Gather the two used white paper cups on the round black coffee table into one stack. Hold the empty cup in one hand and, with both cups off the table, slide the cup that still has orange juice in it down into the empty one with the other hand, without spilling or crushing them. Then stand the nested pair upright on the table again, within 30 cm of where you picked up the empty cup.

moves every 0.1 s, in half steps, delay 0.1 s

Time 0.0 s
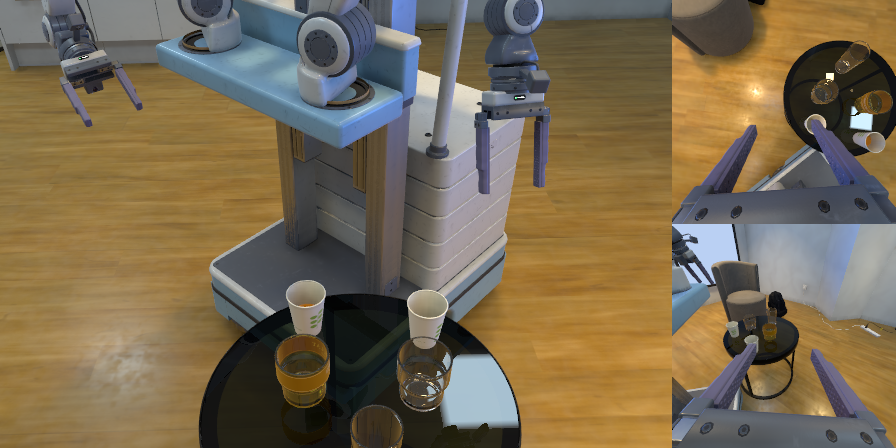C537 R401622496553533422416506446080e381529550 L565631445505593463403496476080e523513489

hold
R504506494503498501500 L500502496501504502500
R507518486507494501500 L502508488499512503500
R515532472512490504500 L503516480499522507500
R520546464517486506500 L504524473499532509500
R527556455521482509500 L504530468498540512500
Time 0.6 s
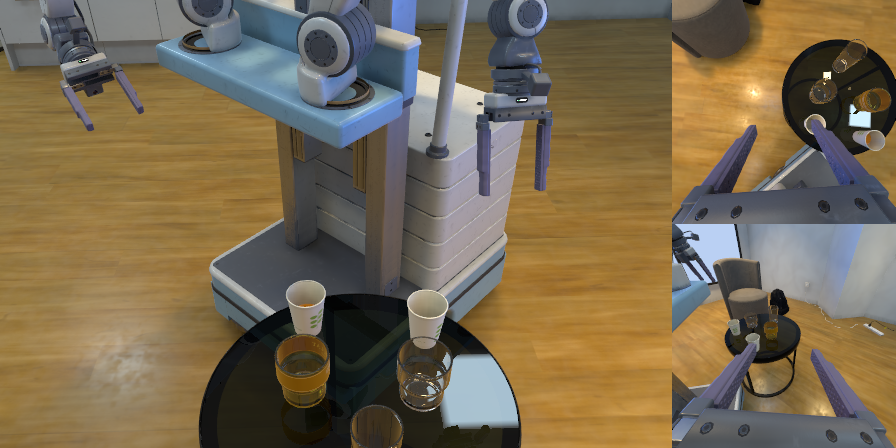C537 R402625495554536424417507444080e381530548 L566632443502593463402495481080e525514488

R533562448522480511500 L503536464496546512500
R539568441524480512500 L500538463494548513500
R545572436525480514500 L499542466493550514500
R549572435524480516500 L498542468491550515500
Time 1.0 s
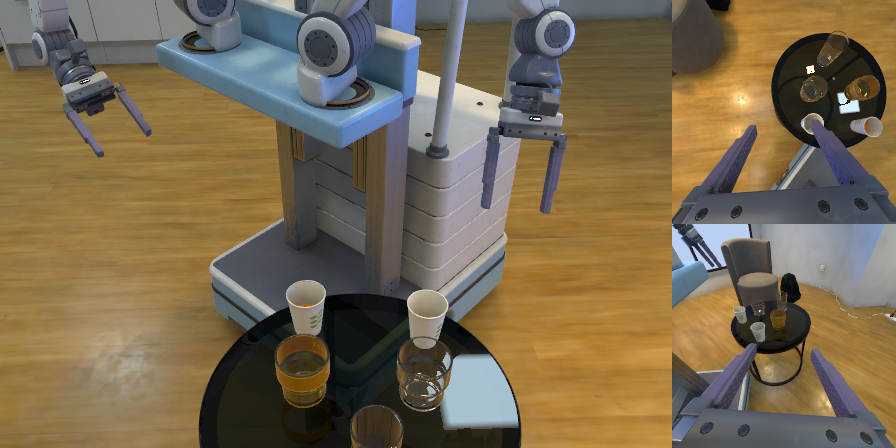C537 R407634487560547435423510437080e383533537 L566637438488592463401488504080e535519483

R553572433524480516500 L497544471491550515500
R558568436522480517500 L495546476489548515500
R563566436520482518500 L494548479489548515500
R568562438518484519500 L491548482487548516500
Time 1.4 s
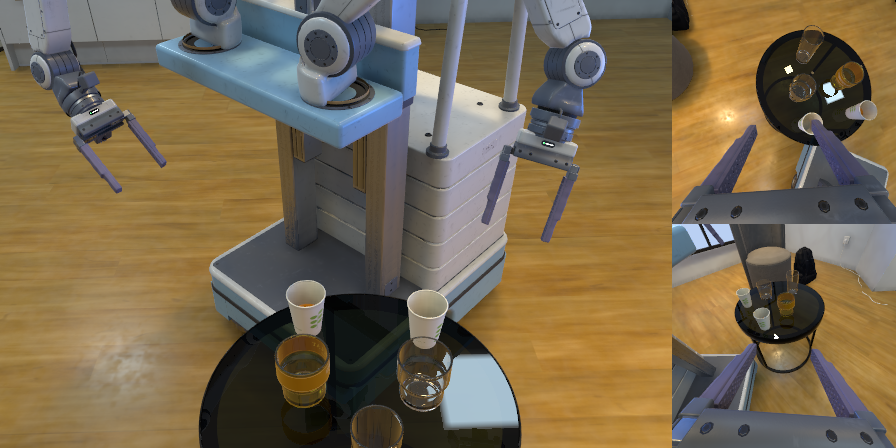C537 R414645476562559449430513430080e389536523 L566643433471589464407481531080e546528477

R571560441516484519500 L490548485485548517500
R574558444515486520500 L489550489483548518500
R578556447512486519500 L486550493483546518500
R581554450510486520500 L486552497481546518500
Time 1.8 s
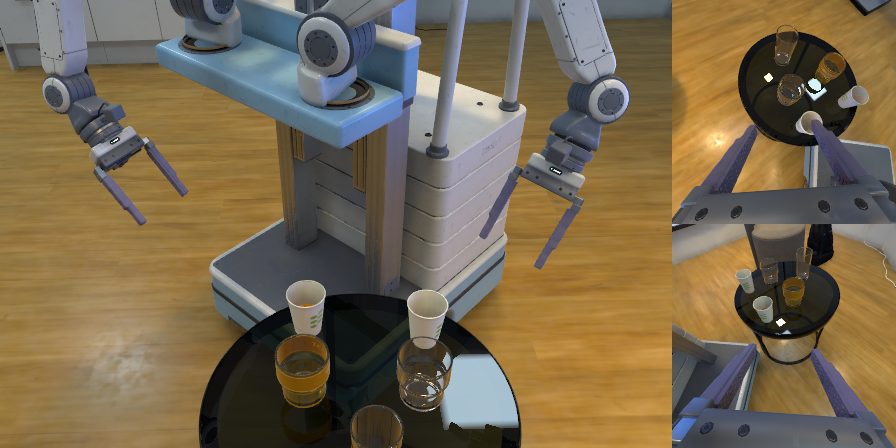C537 R425655467560570460435513425080e399540511 L564651431454583468420477555080e556539472

R585552453510486520500 L483552500481544518500
R587548454508488520500 L482552503480544521500
R590546457507488519500 L480552508480544521500
R593544463505490517500 L478552511479542522500
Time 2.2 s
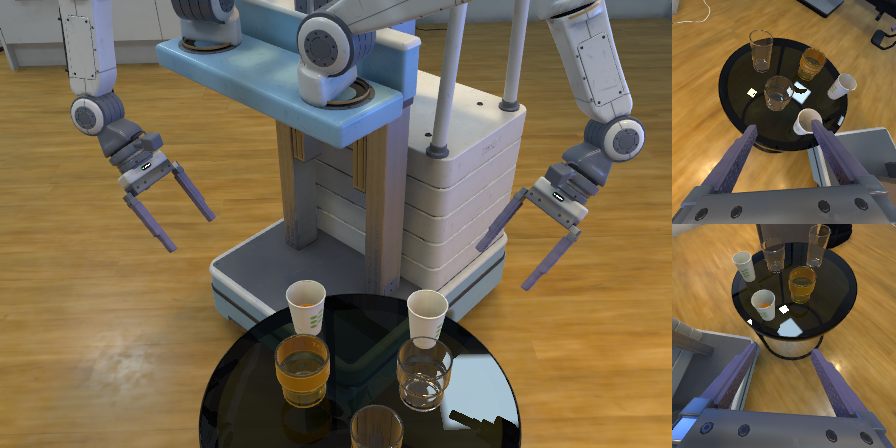C537 R438663459555578469440511421080e411544502 L562659430439575474438476575080e563552467

R597542467505490517500 L476552514477542522500
R599540473503490518500 L474552517477540522500
R601538477503490518500 L471550520475540523500
R600536481500492517500 L469550525476538525500
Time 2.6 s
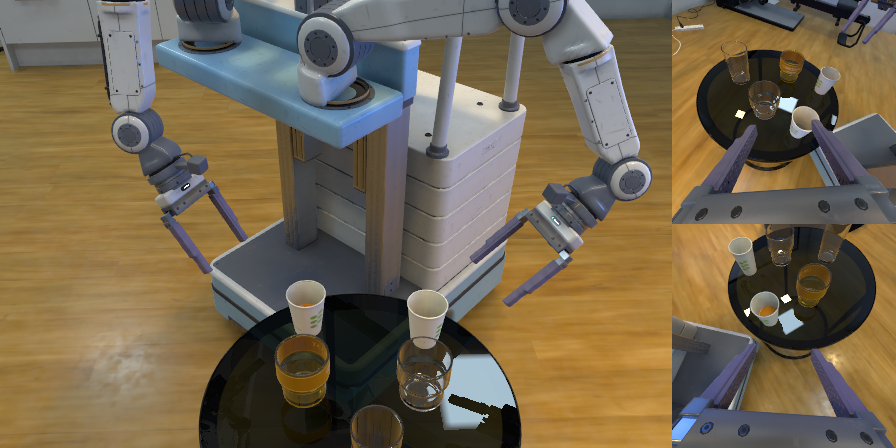C537 R453670453549584475443508418080e425548496 L558667432425564481460479589080e569566464

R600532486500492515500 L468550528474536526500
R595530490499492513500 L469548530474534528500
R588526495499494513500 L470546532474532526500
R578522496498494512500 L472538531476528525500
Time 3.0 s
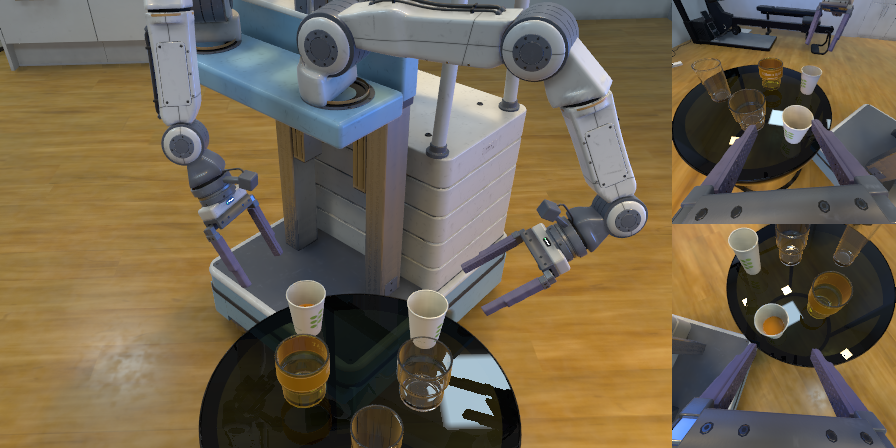C537 R468675451542588477447504415080e439552494 L553675436414551490481488597080e572582463

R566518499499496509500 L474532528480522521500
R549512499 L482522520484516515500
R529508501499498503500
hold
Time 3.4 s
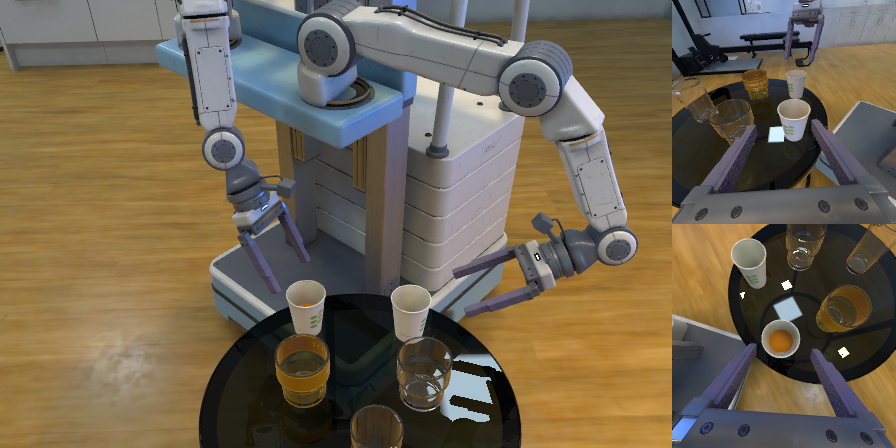C537 R479679450538590478449501414080e449554494 L550680440408539496495498600080e572595462

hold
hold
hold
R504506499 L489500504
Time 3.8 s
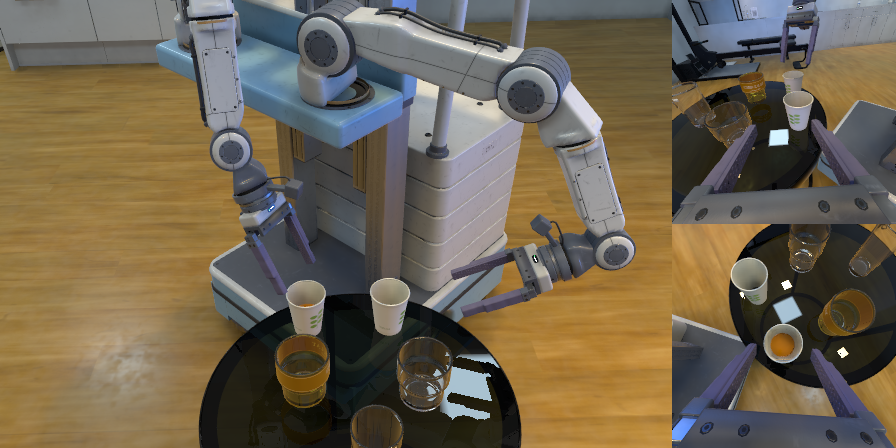C537 R481679450538590478449500414080e450555494 L549681441407538497497500600080e572596462

R506512498 L477500512
R509518496 L463500519
R511524496 L450500525
R513528495 L440502528
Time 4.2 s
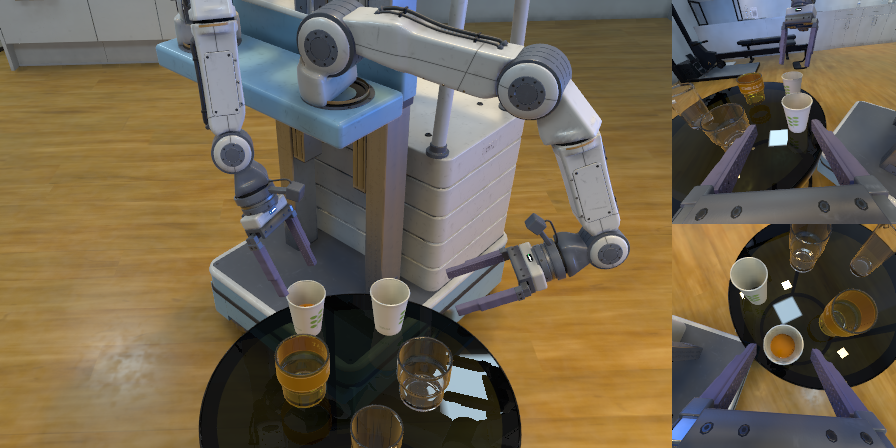C537 R482680450538590478449500414080e451556494 L546681443407538497497500600080e572594462

R514532492 L435506531
R514534492 L434518524
R514536492 L436532517
R514532492 L438544508
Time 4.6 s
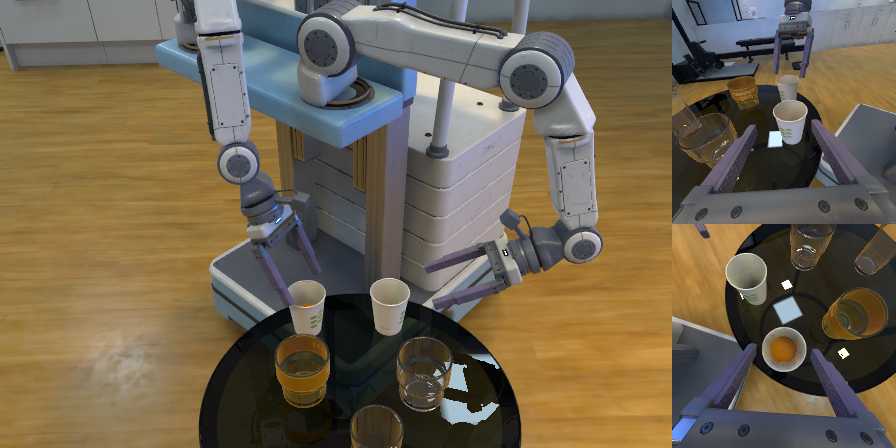C537 R484685449538590478449500414080e452561492 L537682447407538497497500600080e572590462

R512530493 L441552502
R510524494 L444554501
R509520496 L446550500
R507516497 L452542500
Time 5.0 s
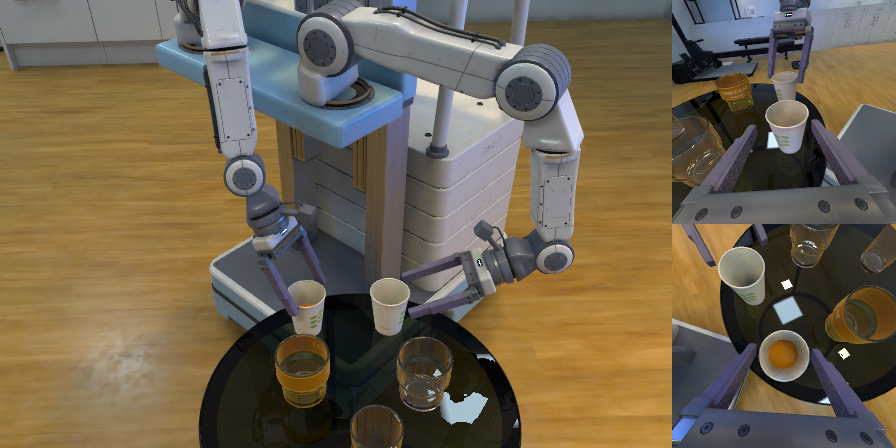C537 R486690448538590478449500414080e454565490 L527689448407537497497500600080e570595459

R506514498 L461532499
R505510496 L470524499
R503506497 L478516498
R502504499 L487510499
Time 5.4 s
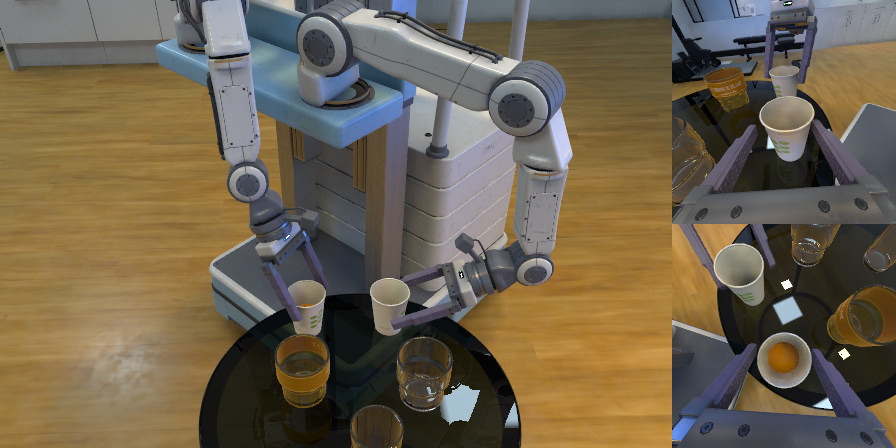C537 R487692447538590478449500414080e455568490 L521695448407537497497500600080e568599457

hold
hold
R500500500500500500479 L498500501500500500479
hold
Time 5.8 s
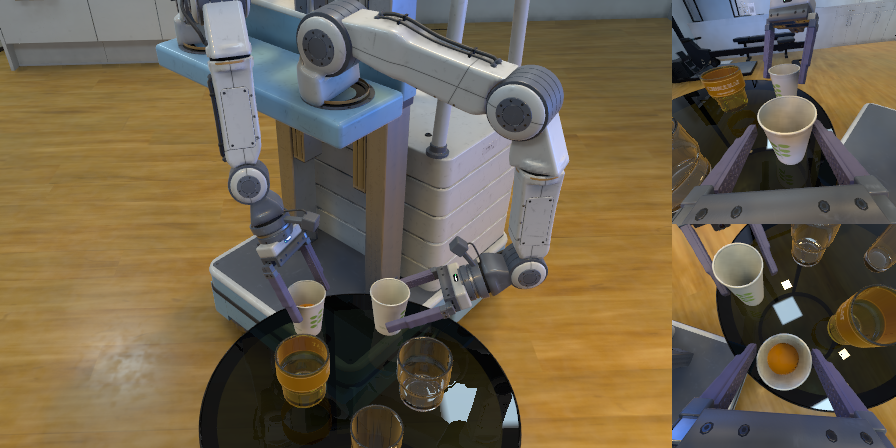C537 R487693447538590478449500414080e455568490 L519697448407538497497500600080e568600456

hold
hold
hold
hold
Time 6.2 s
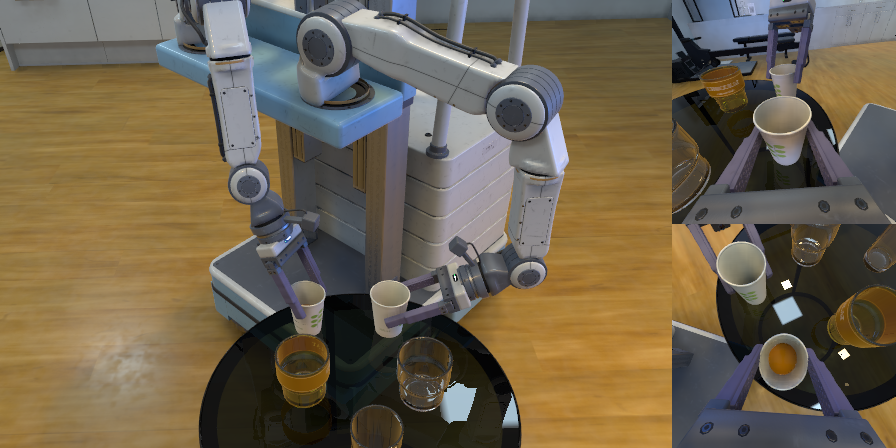C537 R487693447538590478449500414060e455568490 L519697448407538497497500600059e568600456

R500484500 L500484500
R500466500 L500466500
R500440500 L497442497
R500422500 L490428496
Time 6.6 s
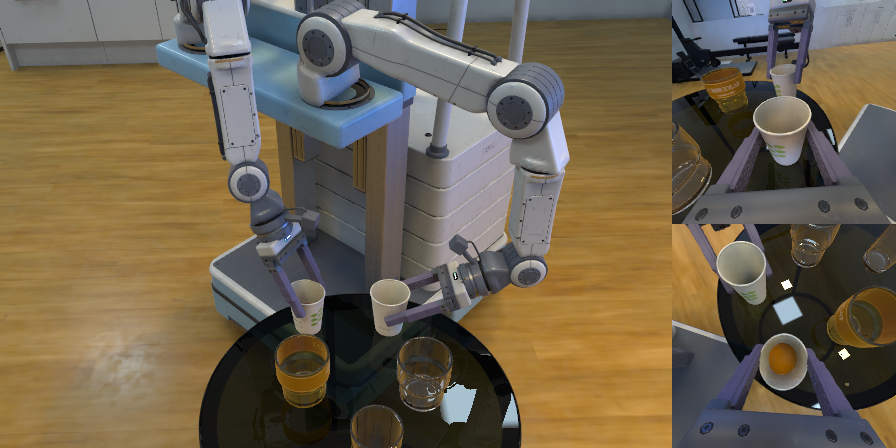C537 R487691447538590478449500414060e455567490 L519695448407538497497500600059e568598456

R500400500 L475422491
R500384500 L462428485
R504372500 L454446482
R511368500500498500500 L454466482
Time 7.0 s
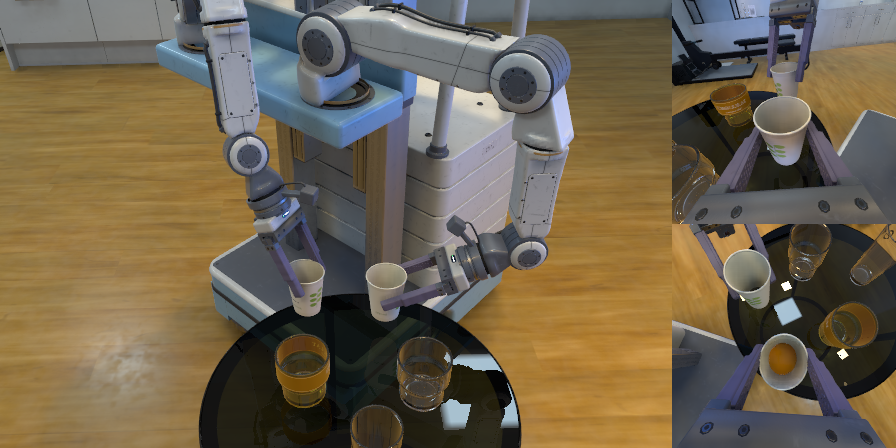C537 R487677447538590478449500414060e453555495 L516684446408538497497500600059e567587454

R529370497501494502500 L466484486
R549380493501490502500
R575404489501486502500
R596432487500484500500
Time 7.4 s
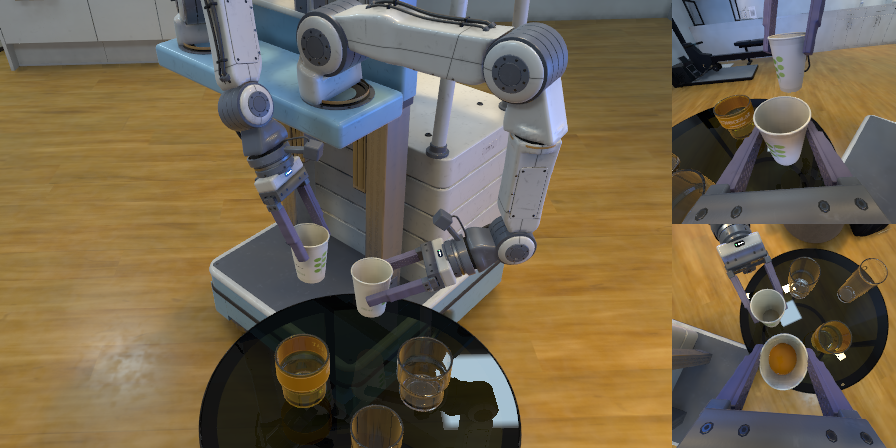C537 R491657447538590479452500413060e453542503 L510680444407538497497500600059e564583450

R602460487500484500500
R600480486500484500500
R585494487500486500500
R569500489500490500500
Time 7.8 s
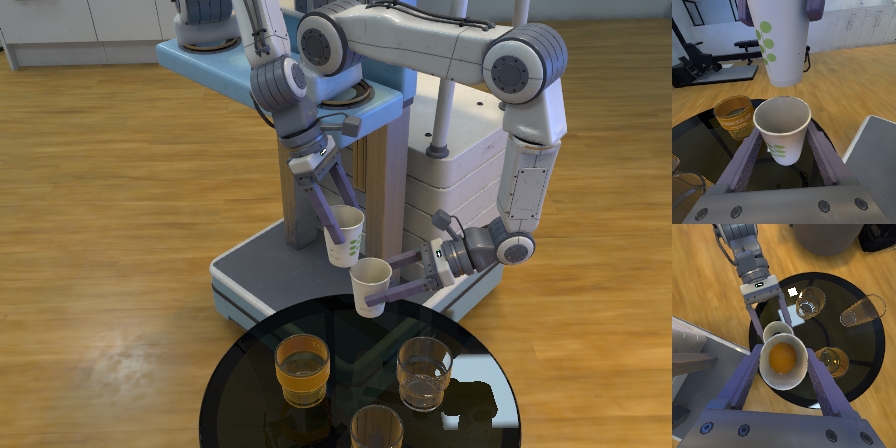C537 R505649444539590482459500409060e459541506 L510680444407538497497500600059e563583450

R545502495
R525500497500496500500
L498500501
hold
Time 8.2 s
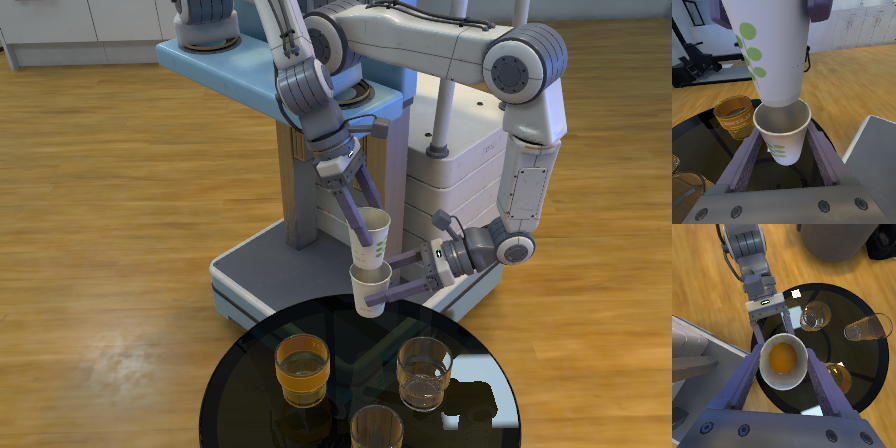C537 R514649443540590484463500407060e463545505 L510680444407538497497500600059e563583450

hold
hold
R500510500
R502522499
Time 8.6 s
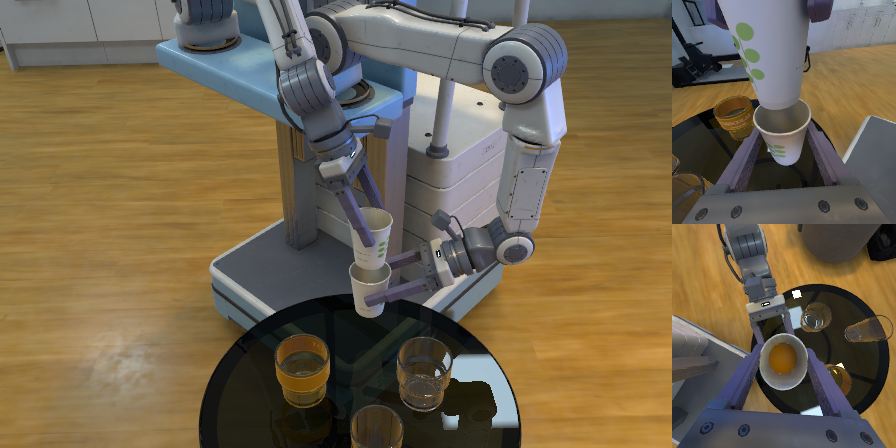C537 R515649443540590484464500407060e464545505 L510680444407538497497500600059e563583450

R502536499
R504546499
R502556499
R500562500
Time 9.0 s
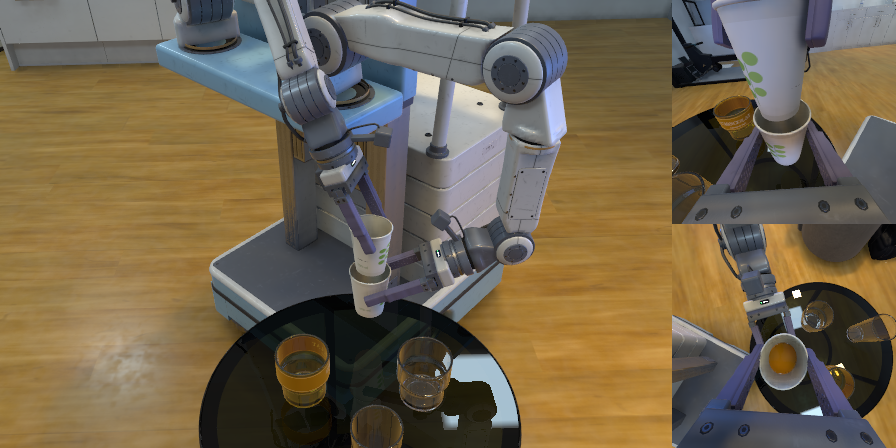C537 R515653443540590484464500407060e464548503 L510680444407538497497500600059e563583450

R500558500
R500552500
R500540500
R500532500
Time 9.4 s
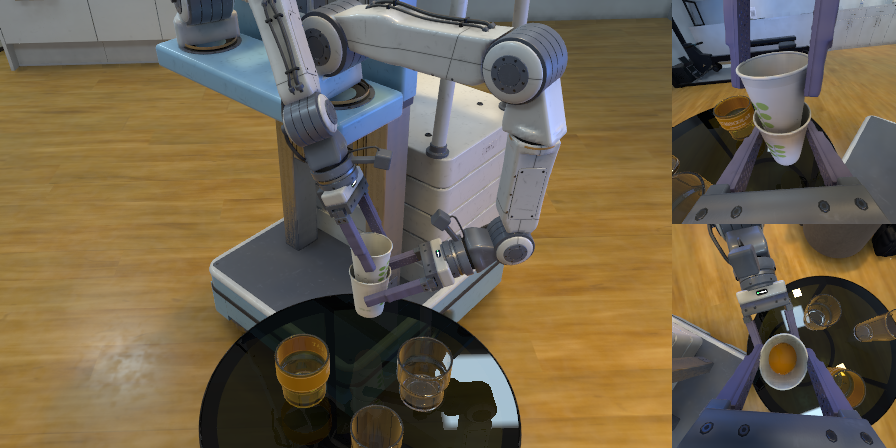C537 R515662443540590484464500407060e466554500 L510680444407538497497500600059e563583450

R500524500
R500518500
R500512500
hold
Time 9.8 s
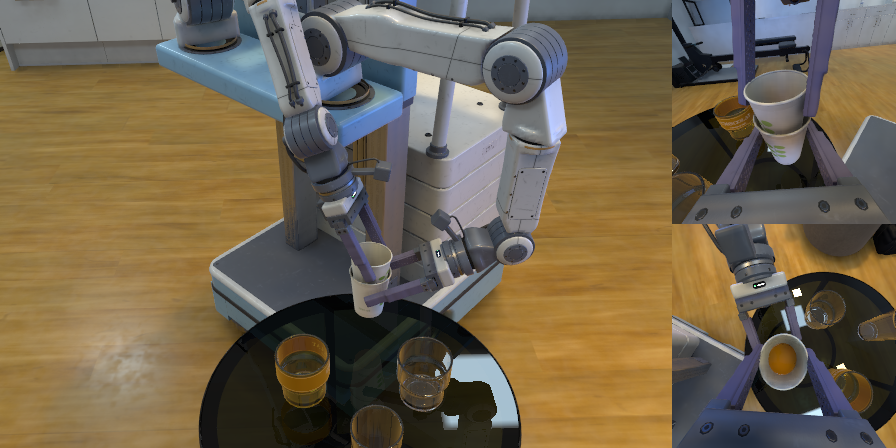C537 R515667443540590484464500407060e467557499 L510680444407538497497500600059e563583450

L500498500
hold
hold
R500502500500500500520
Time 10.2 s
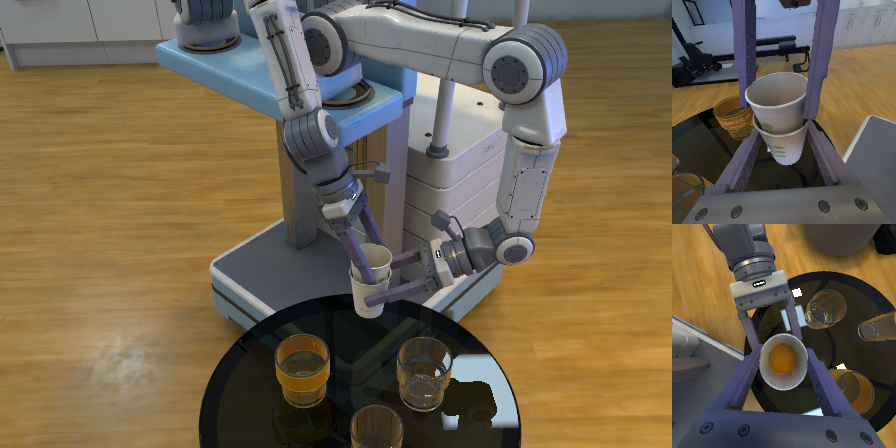C537 R515667443540590484464500407060e467557499 L510680444407538497497500600060e563583450

hold
hold
hold
R494488502
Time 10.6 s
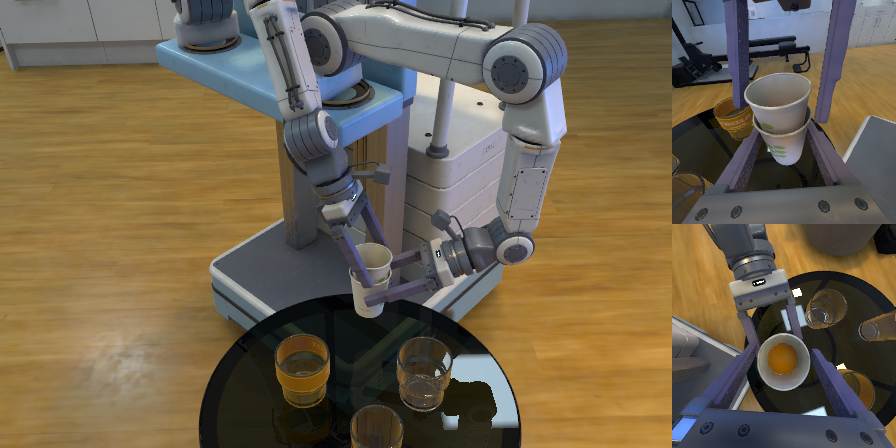C537 R515668443540590484464500407080e467558499 L510680444407538497497500600060e563583450

R485470506
R468444511 L500508500
R451422518 L500522500
R431414526 L500538500
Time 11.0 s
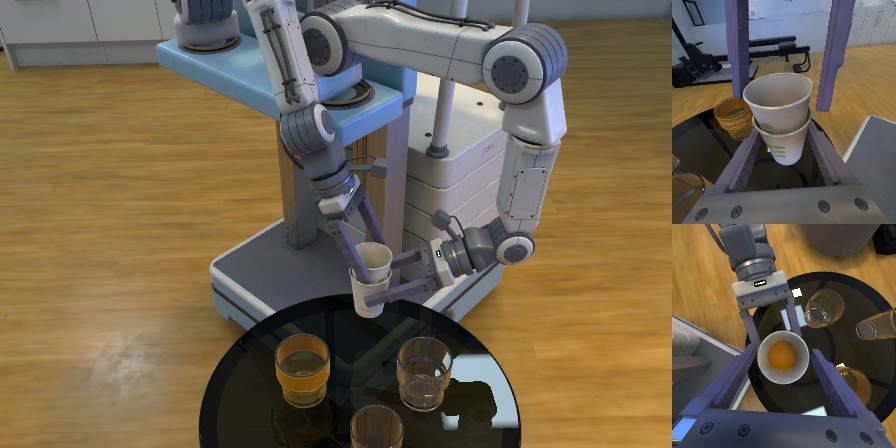C537 R513664443540590484464500407080e465554500 L510680444407538497497500600060e563583450

R415414534 L500554500
R411426536502500499500 L500562500
R418438533 L500564500
R439458525 L500556500
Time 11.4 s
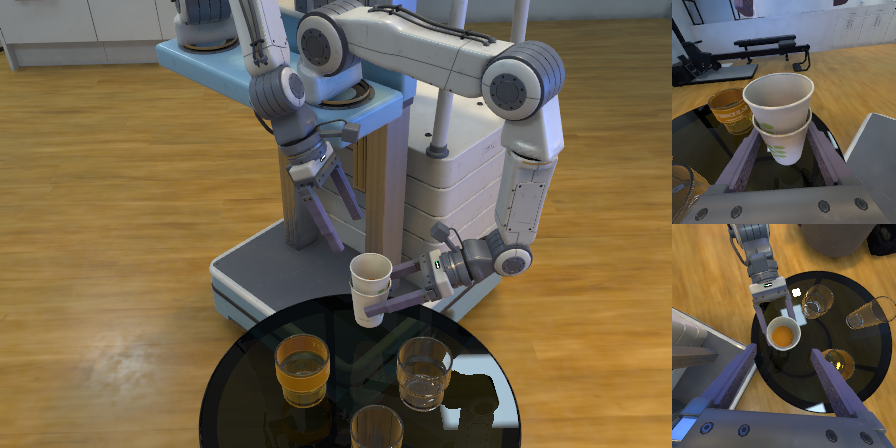C537 R502651448540590484464499407080e457541505 L510687444407537497497500600061e564590450

R463474515 L500546500
L500532500
L500524500
L500514500
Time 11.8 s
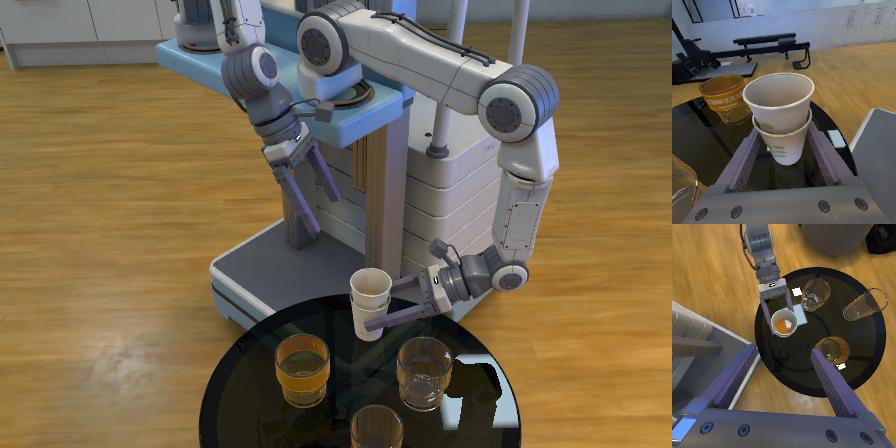C537 R494646451541590484464500407080e452535509 L510695444407537497497500600061e563598450

hold
hold
hold
L501502502500500500519
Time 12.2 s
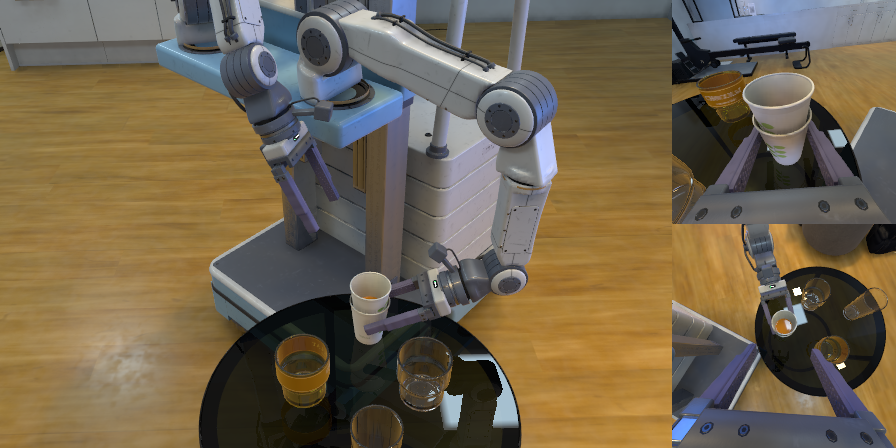C537 R494646451541590484464500407080e452535509 L510696444407537497497500600061e563599450

hold
hold
hold
L506494500
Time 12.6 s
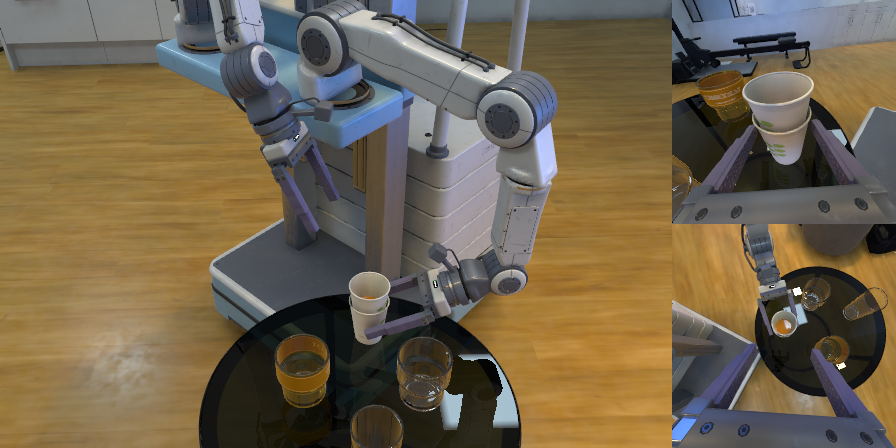C537 R494646451541590485464500407080e452535509 L510697444407537497497500600080e563600450

L520486501
L539470501
L557456503
L570438502
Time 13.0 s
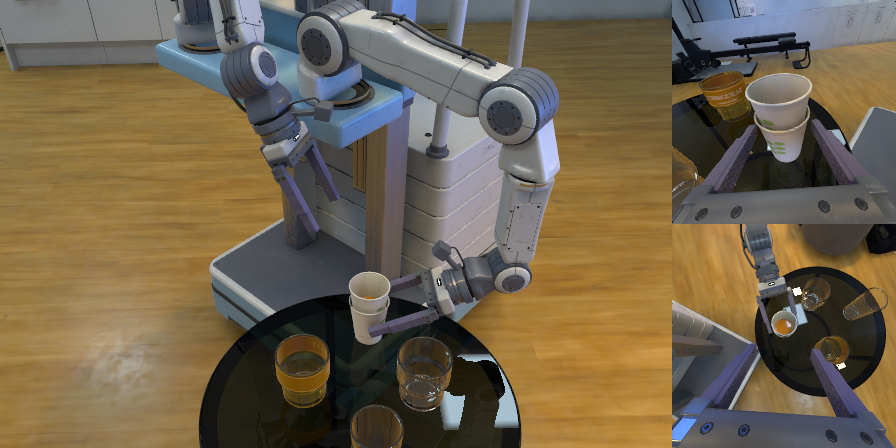C537 R494646451541590485464500407080e452535509 L512695444407537497497500600080e564598451

L576426502
L576418502
L572416503
L564424502
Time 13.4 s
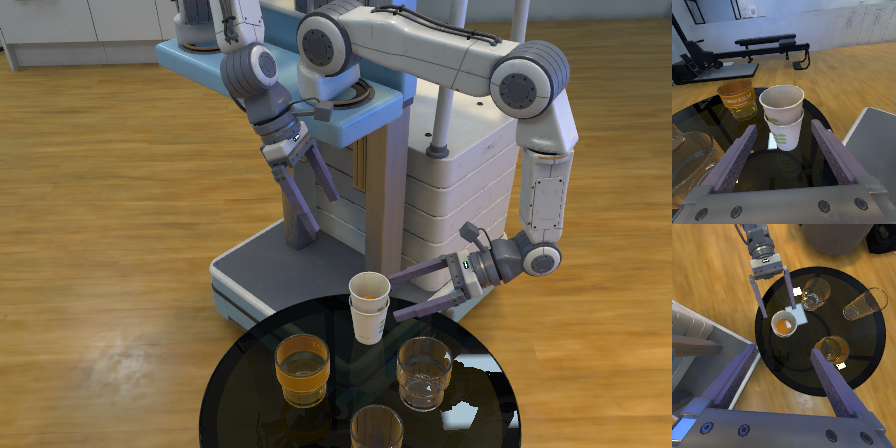C537 R494646451541590485464500407080e452535509 L523685444407538497497500600080e568589456

L553436504
L539454501
L522472502
L511486500
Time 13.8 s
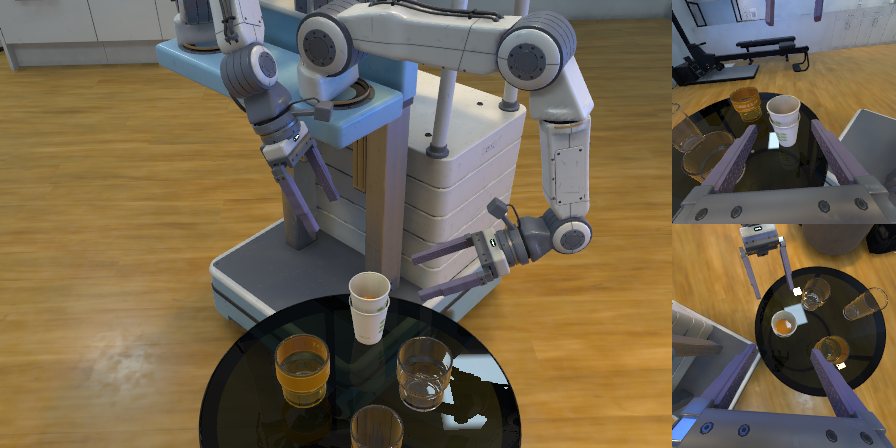C537 R494646451541590485464500407080e452535509 L532674445407538497497500600080e570581459

hold
hold
hold
hold
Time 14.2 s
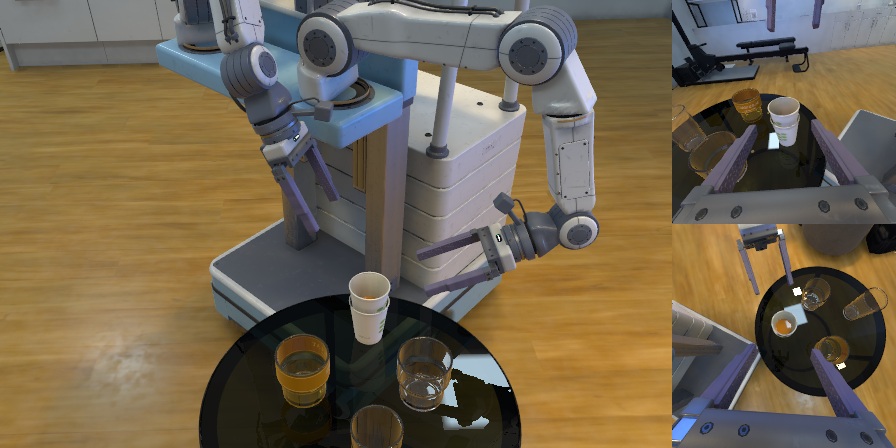C537 R494646451541590485464500407080e452535509 L534672445407537497497500600080e570580460

hold
hold
hold
hold
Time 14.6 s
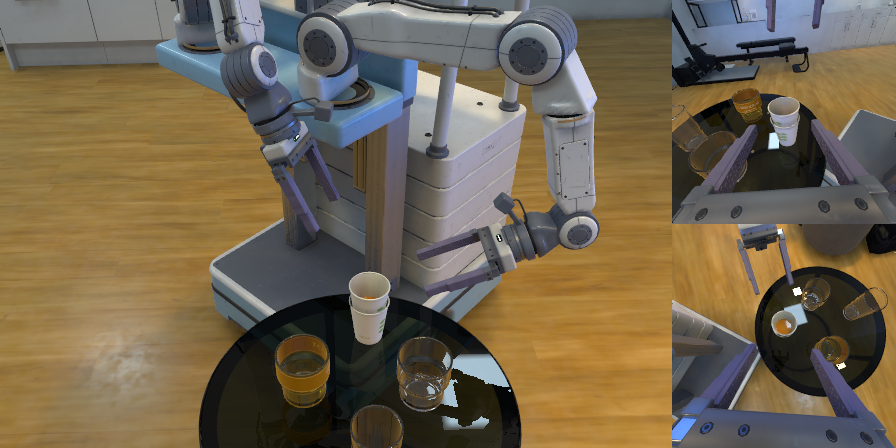C537 R494646451541590484464500407080e452535509 L534672445407537497497500600080e570580460

hold
hold
hold
hold
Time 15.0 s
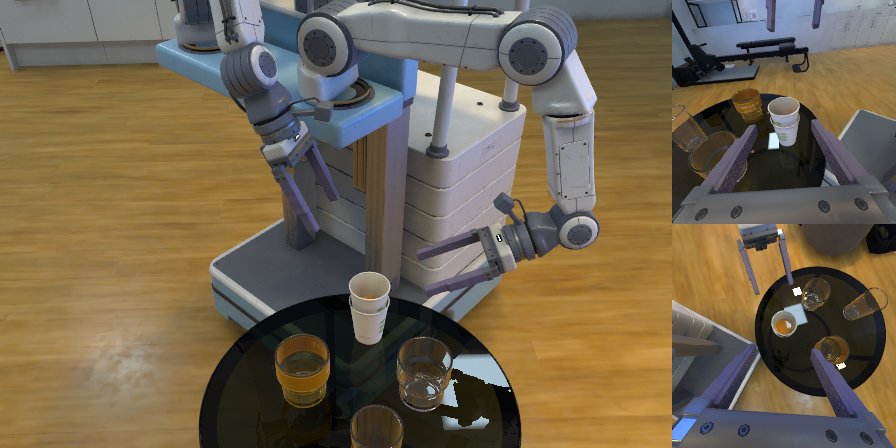C537 R494646451541590484464500407080e452535509 L534672445407537497497500600080e570580460

done
